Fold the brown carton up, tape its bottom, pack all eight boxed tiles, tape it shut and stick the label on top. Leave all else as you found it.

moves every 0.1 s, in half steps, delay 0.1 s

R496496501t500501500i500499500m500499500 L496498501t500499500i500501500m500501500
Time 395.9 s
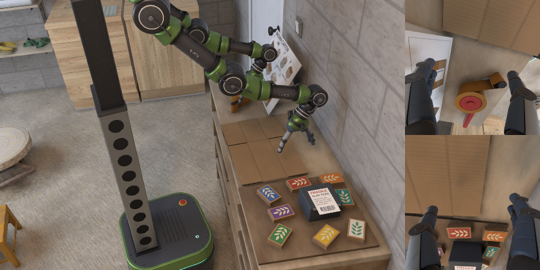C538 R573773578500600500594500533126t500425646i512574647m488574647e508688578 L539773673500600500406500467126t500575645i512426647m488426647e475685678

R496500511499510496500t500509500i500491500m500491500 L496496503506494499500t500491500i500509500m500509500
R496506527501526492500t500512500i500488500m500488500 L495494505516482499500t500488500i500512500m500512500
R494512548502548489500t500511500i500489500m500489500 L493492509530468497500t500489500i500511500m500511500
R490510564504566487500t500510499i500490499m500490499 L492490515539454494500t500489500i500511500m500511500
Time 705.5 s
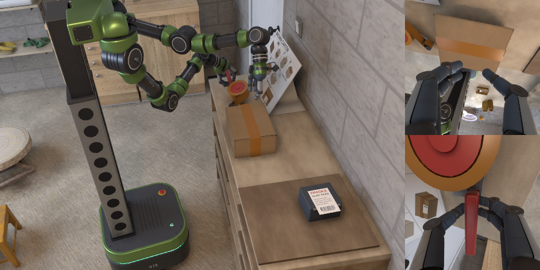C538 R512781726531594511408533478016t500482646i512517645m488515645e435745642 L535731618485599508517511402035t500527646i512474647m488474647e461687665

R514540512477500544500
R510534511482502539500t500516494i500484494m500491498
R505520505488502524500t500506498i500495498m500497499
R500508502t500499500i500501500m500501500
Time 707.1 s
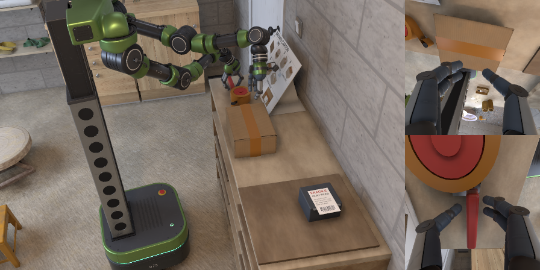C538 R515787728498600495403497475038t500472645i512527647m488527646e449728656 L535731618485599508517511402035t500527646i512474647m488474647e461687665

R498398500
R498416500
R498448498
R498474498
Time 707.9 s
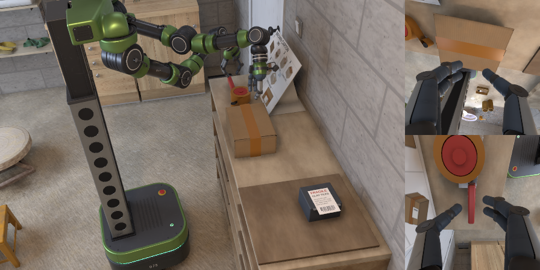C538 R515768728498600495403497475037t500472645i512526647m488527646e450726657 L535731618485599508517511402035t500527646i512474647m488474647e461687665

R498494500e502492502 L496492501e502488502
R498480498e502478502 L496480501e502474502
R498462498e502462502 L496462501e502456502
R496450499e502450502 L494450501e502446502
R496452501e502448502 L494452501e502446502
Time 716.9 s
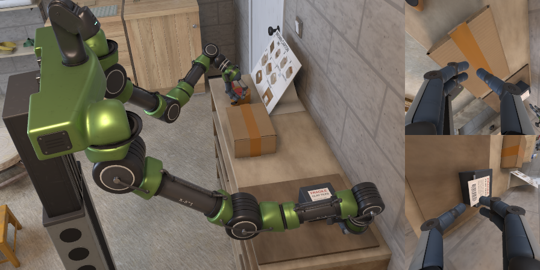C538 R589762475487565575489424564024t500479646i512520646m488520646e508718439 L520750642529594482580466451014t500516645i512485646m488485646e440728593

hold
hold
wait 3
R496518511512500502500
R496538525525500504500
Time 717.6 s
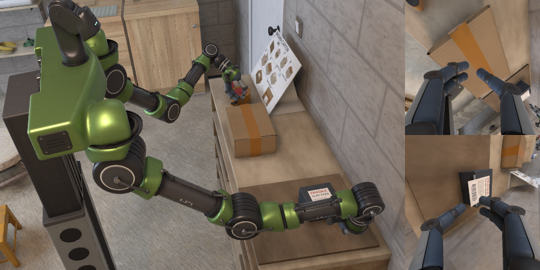C538 R589762475487565575489424564024t500479646i512520646m488520646e508718439 L519750642529594482580466451014t500516645i512485646m488485646e440727593

R494556537534500507500
R495558543535500506500
R493548546529500503500
R493534544519500503500
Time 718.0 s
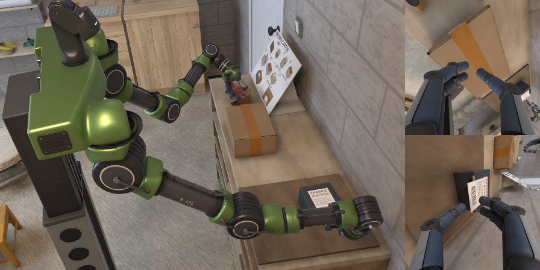C538 R588770481484551584491414550024t500479646i512520646m488520646e509716439 L519750642529594482580466451014t500516645i512485646m488485646e440727593

R491522544
R490514540t500505500i500497501m500497501 L498498498
R490508528i500496501m500496501
R492502513t500505500i500496500m500495500
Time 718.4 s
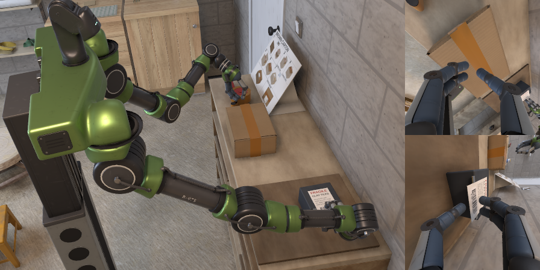C538 R588775488483544588492410543023t500480646i512520646m488520646e511713441 L520750642529594482580466451014t500516645i512485646m488485646e440728593

Rt500505500i500494500m500494500
Rt500505500i500494500m500494500
Rt500505500m500494500
Rt500505500i500494500m500494500
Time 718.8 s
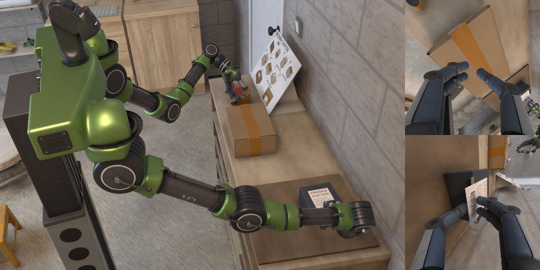C538 R587775490484544588492410543010t500486646i512514647m488513647e511714442 L520750642529594482580466451014t500516645i512485646m488485646e440728593

Rt500505500i500494500m500494500
Rt500505500i500494500m500494500
Rt500501499i500499499m500498499
Rt500509495i500494496m500492496
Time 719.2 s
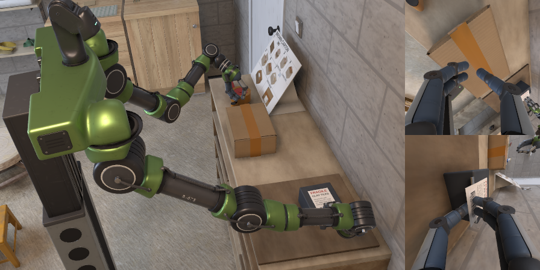C538 R587775490484544588492410543000t500491646i512508647m488508648e511714442 L520750642529594482580466451014t500516645i512485646m488485646e440727593

Rt500517490i500488493m500486492
R497496496t500521488i500484492m500482491
R498488490
R501478482t500518490
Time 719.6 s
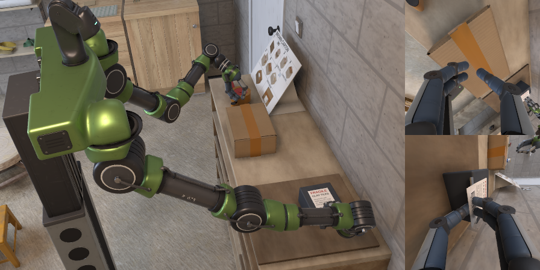C538 R587775491483544588492410543000t500494644i512507646m488507646e511714442 L519750642529594482580466451014t500516645i512485646m488485646e440727593

R501464469494500499500m500482491
R505450459489502498500i500484493
R503438457485500496500t500515492
R503430459483500497500
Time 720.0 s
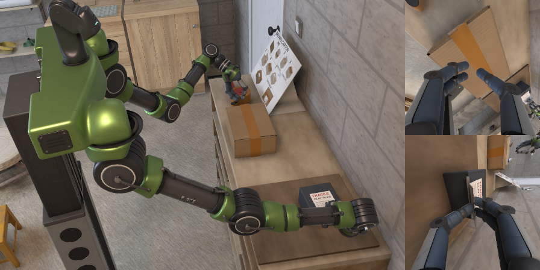C538 R588770487484546587492411546000t500496643i512507646m488507646e509716440 L520750642529594482580466451014t500516645i512485646m488485646e440727593

R502422465483500497500
R504416475488500498500
R501422484
R499432496
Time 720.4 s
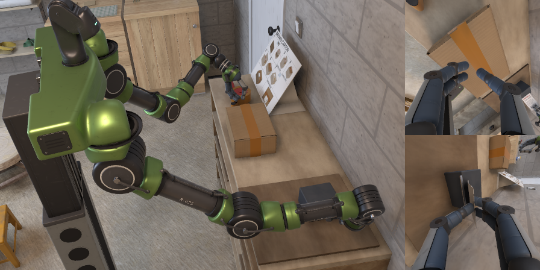C538 R589758481485555582490416554000t500495643i512507646m488507646e509717439 L520750642529594482580466451014t500516645i512485646m488485646e440727593

R497450519500496498500
R496464547500494498500
R492468584500490498500
R489466615500488498500
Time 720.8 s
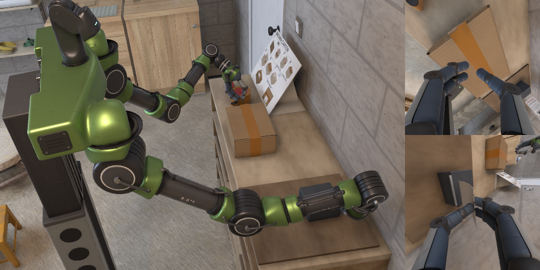C538 R589749483485556581489417555000t500495643i512507646m488507646e510715441 L520750642529594482580466451014t500516645i512485646m488485646e440727593

R482464639500488498500
R474466648500488498500
R466468652500490500500
R458470651498492500500
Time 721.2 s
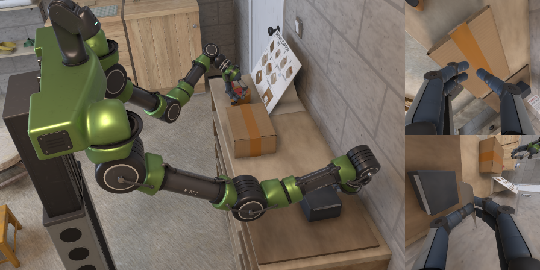C538 R587743505480557580484418554000t500495643i512507646m488507646e511711452 L520750642529594482580466451014t500516645i512485646m488485646e440727593

R449474648t500514493i500484492
R443478647496496501500
R435484645496498503500
R430486643496500503500
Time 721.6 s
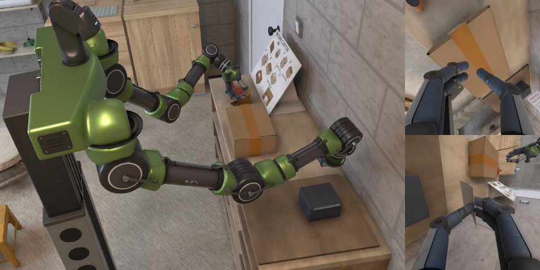C538 R579739530476558578483418555000t500495643i512507646m488506646e510708465 L520750642529594482580466451014t500516645i512485646m488485646e440728593

R424490640496502503500
R419492637494504501500
R415494634494504501500
R410496630494506501500
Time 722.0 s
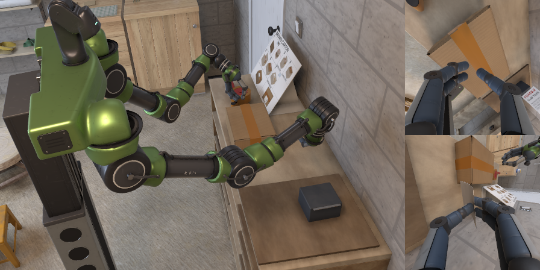C538 R567738555476560576484420558000t500495643i512507646m488506646e505705478 L520750642529594482580466451014t500516645i512485646m488485646e440728593

R406498629496508501500
R403498625496510501500i500483491m500482490
R399500624496510499500
R396500620498510498500
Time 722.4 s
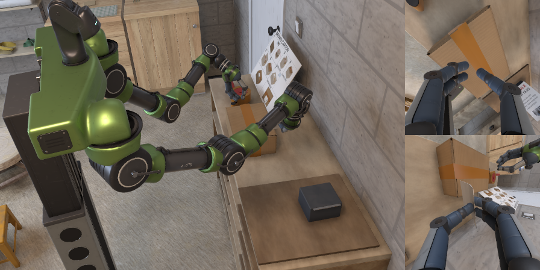C538 R552738578479562575487422561000t500495643i512507646m488506646e497704490 L520750642529594482580466451014t500516645i512485646m488485646e440728593

R392498619500512498500
R394498617502514498500
R395494613504512497500
R401492603504512497500
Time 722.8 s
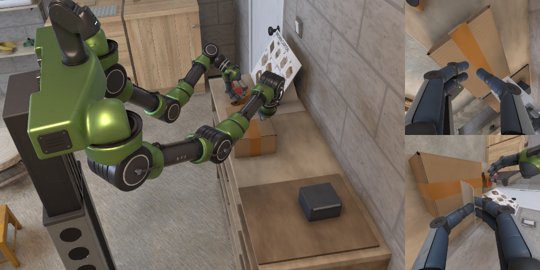C538 R535738599485563576491423563000t500495643i512507646m488506646e487702501 L520750642529594482580466451014t500516645i512485646m488485646e440728593

R416492583504510497500
R435492561504508497500
R461494535504504497500
R480496515
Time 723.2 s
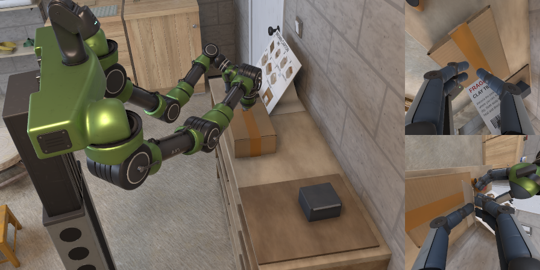C538 R521737615490562578493422562000t500495643i512507646m488506646e479698509 L519750642529594482580466451014t500516645i512485646m488485646e440728593

hold
hold
hold
hold
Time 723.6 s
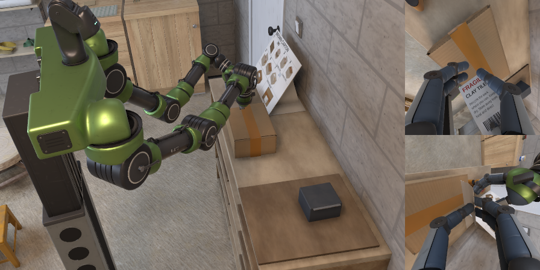C538 R518737618491561578493421561000t500495643i512507646m488506646e478697510 L520750642529594482580466451014t500516645i512485646m488485646e440728593

hold
R497496494
R499496492t500513494
hold
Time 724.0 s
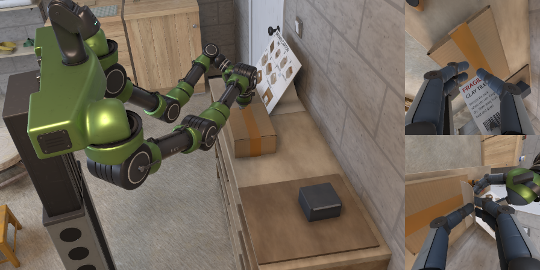C538 R518737618491561578493421561000t500495643i512507646m488506646e478697510 L520750642529594482580466451014t500516645i512485646m488485646e440728593

hold
hold
hold
R499516496
R500536498t500510495i500487493m500486492
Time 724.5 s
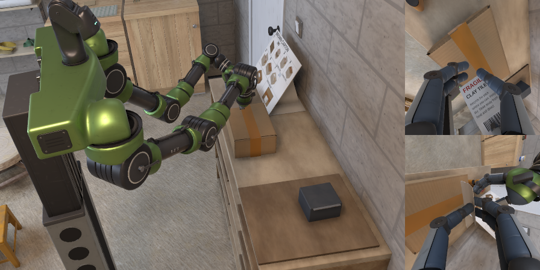C538 R518737617491561578493421561000t500495644i512507646m488506646e478698510 L520750642529594482580466451014t500516645i512485646m488485646e440728593

R502552498t500504499i500495498m500495498
R503558495500502500500t500499500i500501500m500501500
R504556487t500498500i500502500m500502500
R502552477t500496500i500503500m500503500
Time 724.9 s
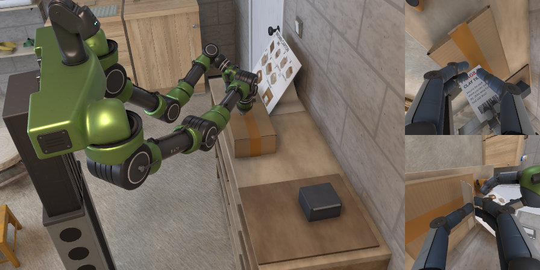C538 R519746618491561578493421561000t500494644i512508646m488507647e478698510 L520750642529594482580466451014t500516645i512485646m488485646e440728593

R501546469t500495500i500504500m500504500
R500542465t500488501i500510500m500510500
R500542465t500486501m500509500
R501542467t500486501m500507500
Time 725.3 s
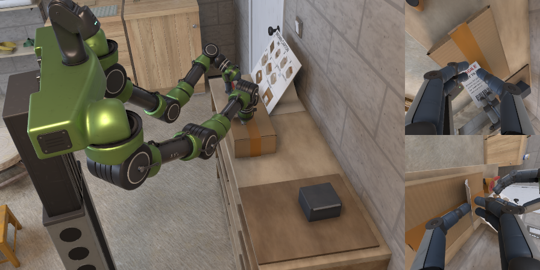C538 R520754613492562578494421561011t500486644i512514646m488513646e478703507 L520750642529594482580466451014t500516645i512485646m488485646e440728593

R500540474t500490501
R499534480m500502500
R500522488
R499510492t500500501
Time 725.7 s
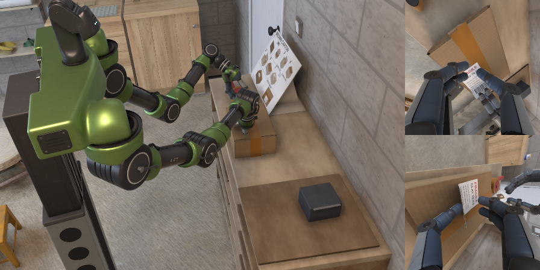C538 R520761609492562578494421561027t500474646i512518646m488519646e477709503 L520750642529594482580466451014t500516645i512485646m488485646e440728593

Rt500502500
Rt500503500
Rt500504499
Rt500504499
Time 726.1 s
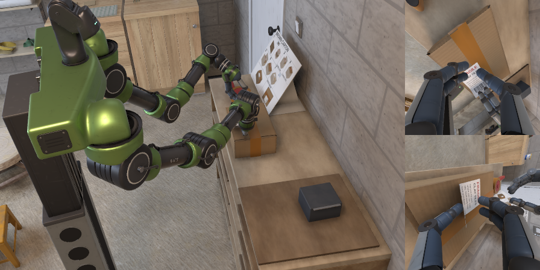C538 R520762609492562578494421561026t500475646i512518646m488519646e477710503 L520750642529594482580466451014t500516645i512485646m488485646e440728593

Rt500504500
Rt500503500
Rt500503500
Rt500502500 L500504488
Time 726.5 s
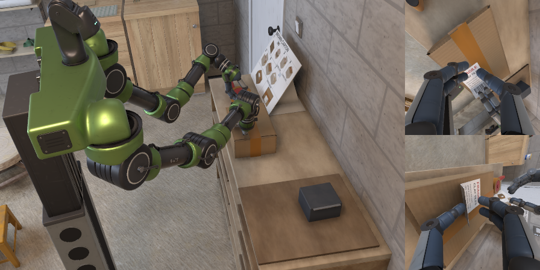C538 R520762609492562578494421561022t500480645i512518646m488519646e477710503 L520750642529594482580466451014t500516645i512485646m488485646e440728593

L504516475
L507534456
L510548440
Rt500499500 L511556433
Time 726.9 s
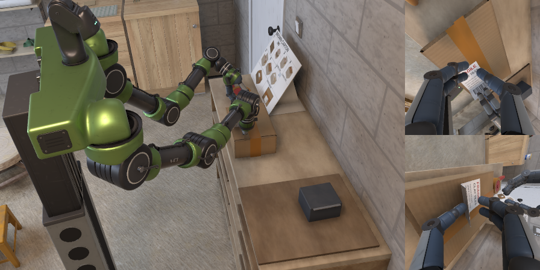C538 R520762609492562578494421561020t500481645i512518646m488519646e477710503 L521754638529594482580466451014t500516645i512485646m488485646e440730591

L512552435
L510546448
L506538463
Rt500499500 L502534477
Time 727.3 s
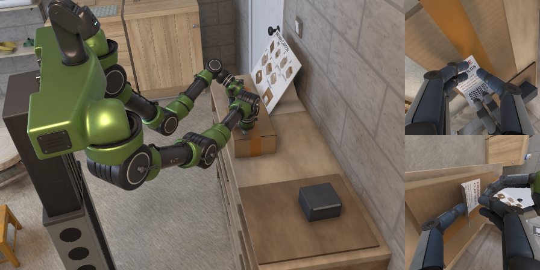C538 R520762609492562578494421561021t500480645i512518646m488519646e477710503 L523763628529594482580466451014t500516645i512485646m488485646e437735583

L500532486
L498526490
hold
R499500494 Lm500498502
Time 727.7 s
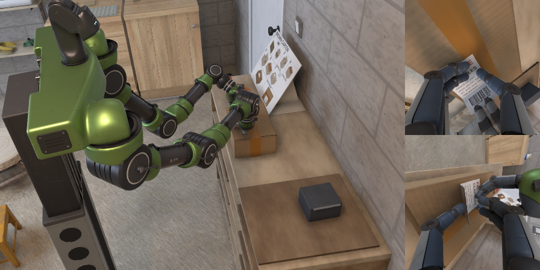C538 R520761609492562578493421561022t500479645i512518646m488519646e477709503 L523767626529594482580466451012t500516645i512487645m488487645e436737581

R498500490 Li500497502
R500500488 Li500496503m500496503
Li500495503m500494503
Li500494503
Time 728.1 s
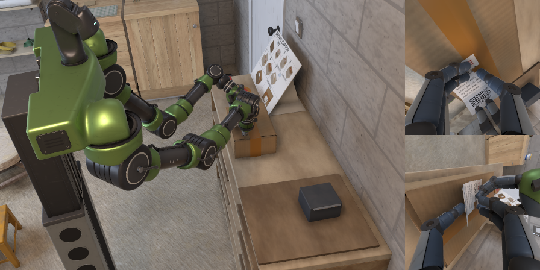C538 R520762608492562578493421561022t500479645i512518646m488519646e477710502 L523767626529594482580466450010t500516645i512488645m488489645e436737580

R499498494 Li500494503m500493503
Li500493503m500492503
R501498494 Li500492504m500491504
hold
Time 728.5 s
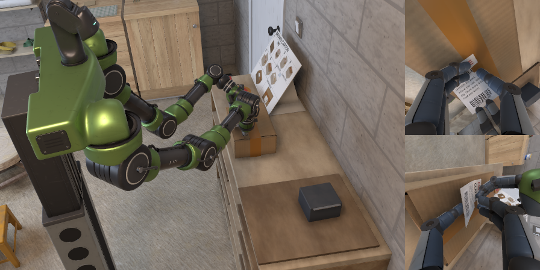C538 R520762608492561578493421561022t500479645i512518646m488519646e477711502 L523767626529594482580466451011t500516645i512488645m488488645e436737580

R501498494 Li500491504m500490504
R501498494t500501500
Lm500490504
R501498494 Li500490504m500489504
R501498492
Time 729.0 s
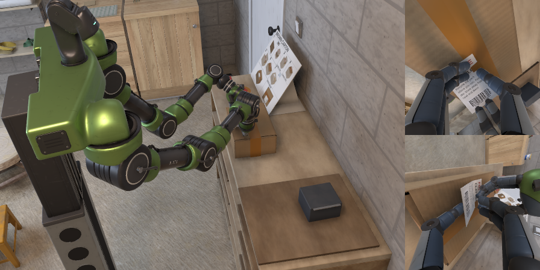C538 R520762607492561578494421561022t500480646i512518646m488519646e477711501 L523767626529594483580466451011t500516645i512487646m488487646e436737580

Lm500488503
Li500490503
R501496494 Li500489503
R501496492 Lm500487504
hold
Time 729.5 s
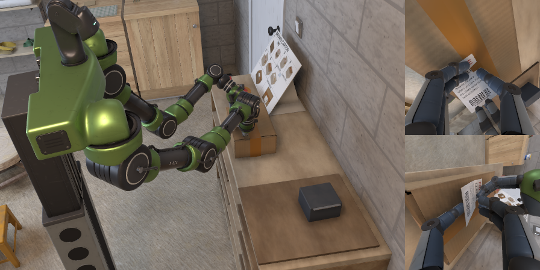C538 R520762607492561579494421561022t500480646i512518646m488519646e477712501 L523767626529594482580466451012t500516645i512486646m488487646e437737580

R501496492 Li500489504
Lm500487504
R501496492 L497514496i500488504
Lm500486504
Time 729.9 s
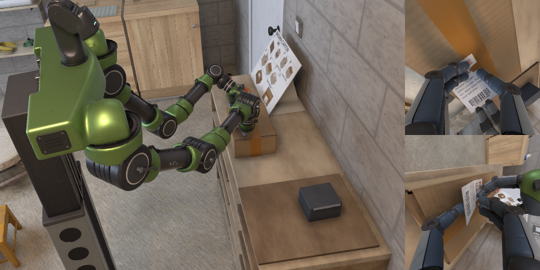C538 R520762606492561579494421561022t500479646i512518646m488519646e477713501 L523767626529594482580466451013t500516645i512486646m488486646e437737580

R501496492
Rt500501499
R501498492 Li500488504
Li500487504m500485504
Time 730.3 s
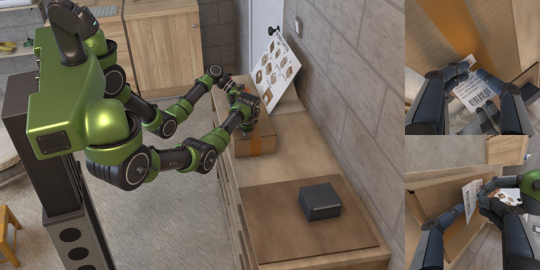C538 R520762606492561579494421561022t500480646i512518646m488519646e476713500 L523767626529594482580466451013t500516645i512486646m488486646e437737580

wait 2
Rt500500499
Li500487504m500485504
hold
Li500486504m500484504
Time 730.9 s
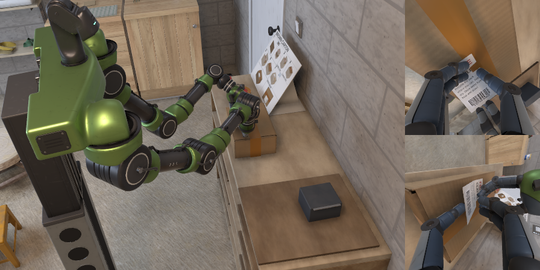C538 R520762606492561579494421561022t500480645i512518646m488519646e476713500 L523767626529594482580466451013t500516645i512486646m488486646e437737580

R501498494
Rt500500501
R499498496
R499498496
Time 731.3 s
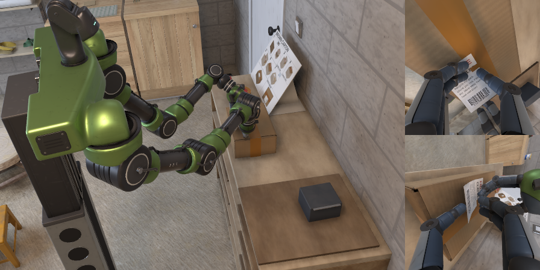C538 R521762605492561578494421561022t500480645i512518646m488519646e476714500 L523767625529594482580466450014t500516645i512485646m488485646e437737580

R499498494
R501498492
R500498488
R501498484
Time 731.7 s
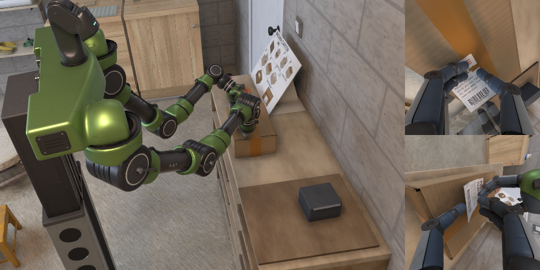C538 R521761604492562578494421561022t500480646i512518646m488519646e476715499 L523767625529594482580466450014t500516645i512485646m488485646e437737580

R502496473
R504490463 Lm500485505
R504474449
R506456440
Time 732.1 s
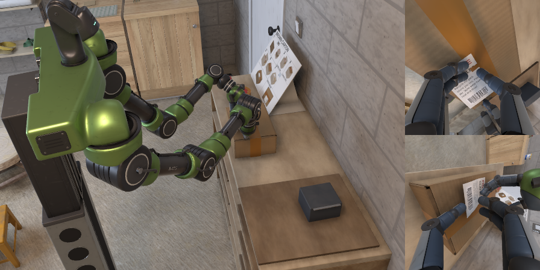C538 R521761600492562578494421561022t500480646i512518646m488519646e476718496 L523767625529594482580466450014t500516645i512485646m488485646e437737580

R507442430 Lm500484504
R508436426 L495514497
R507444434 L495500493
R506454448 L495488483500500500500
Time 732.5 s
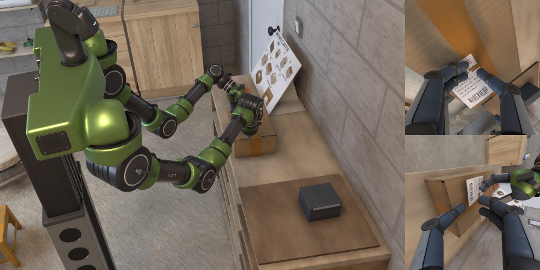C538 R522752589492561578493421561022t500480646i512518646m488519646e475725489 L523767625529594482580466450014t500516645i512485647m488485647e437737581

R501472469 L491486455
L489490433i500492502m500490503
L490506437i500498500m500495501
L494518461i500506498m500499500
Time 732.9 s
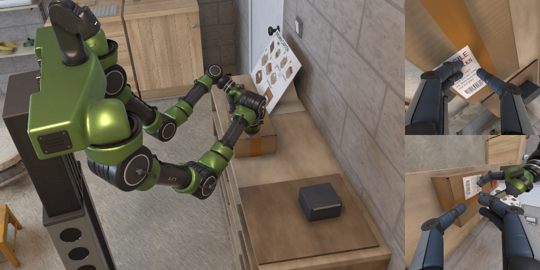C538 R523747583492562578494421561022t500480646i512518646m488519646e475727486 L522765621529594483580466450025t500516645i512474650m488474650e435739577

L497526482i500510497m500502500
L499526492i500510497m500502500
L501522494i500508498m500501501
R502500498 Li500506498m500499501
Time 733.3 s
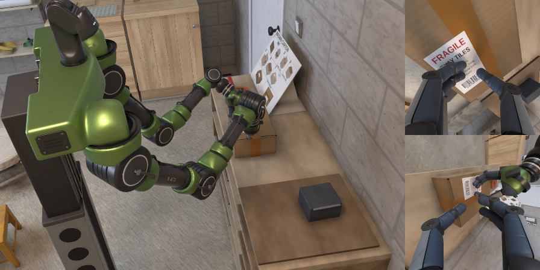C538 R522746583492562578493421561022t500480646i512518646m488519646e475727486 L521766616529594483580466450017t500516645i512482647m488481647e433741574

Lm500497502
L503510493
L502496489m500494504
L503484479i500499501
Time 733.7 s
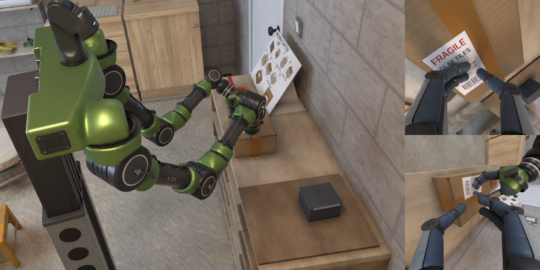C538 R523746583492562578494421561022t500480646i512518646m488519646e475727486 L522767616529594482580466450011t500516645i512488645m488487645e433741574

L505482455i500498501
L507486434i500497501m500495502
L504500440m500499500
L502514463m500503498
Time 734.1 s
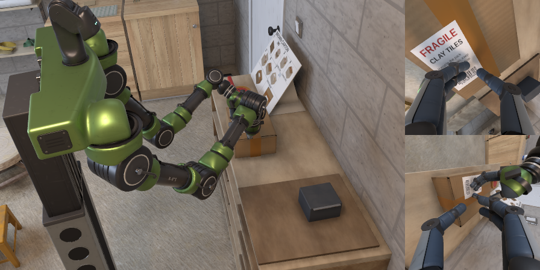C538 R523747583492562578494421561022t500480646i512518646m488519646e475727486 L523765610529594482580466450015t500516645i512486646m488481649e433743571

L498520486m500504498
L499520496m500503498
hold
L502512498
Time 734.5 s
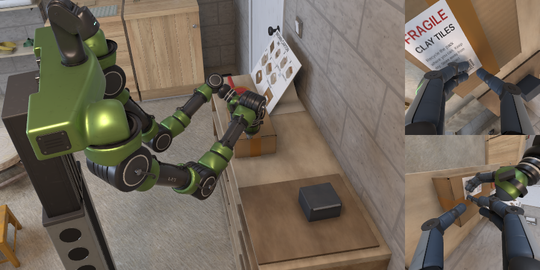C538 R523746583492562578493421561022t500480646i512518646m488519646e475727486 L523767606529594482580466450012t500516645i512486646m488487646e431744568

Li500497502m500497502
L502506498t500505500i500491502m500491502
L502488498t500508500i500486503m500486503
L500464502i500484503m500484503
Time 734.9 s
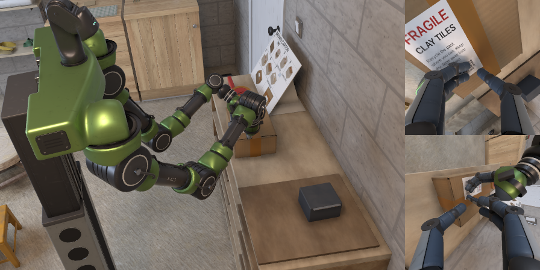C538 R523746583492562578494421561022t500480646i512518646m488519646e475727486 L523767606529594482580466450014t500518645i512487645m488487645e431744568

L495434521i500484502m500484502
L492412540i500493500m500493500
L489400557i500502499m500501499
L488400563m500505499
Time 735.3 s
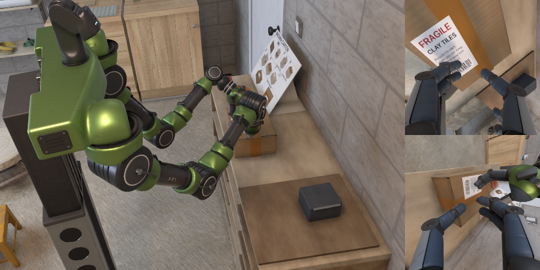C538 R523747583492562578494421561022t500480646i512518646m488519646e475727486 L523757611529594482580466450035t500524645i512472647m488472647e434742572

L491414556i500505500m500505500
L493432546
L494458525
L496478511
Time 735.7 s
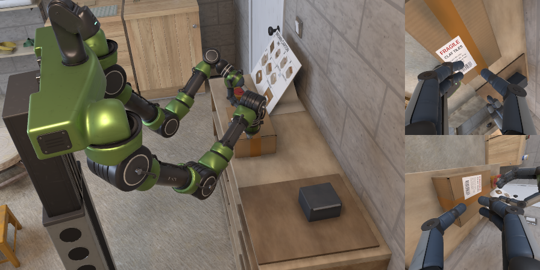C538 R523747583492562578494421561022t500480646i512518646m488519646e475727486 L522743620529594482580466451030t500524645i512477647m488477647e438736581

hold
hold
hold
hold
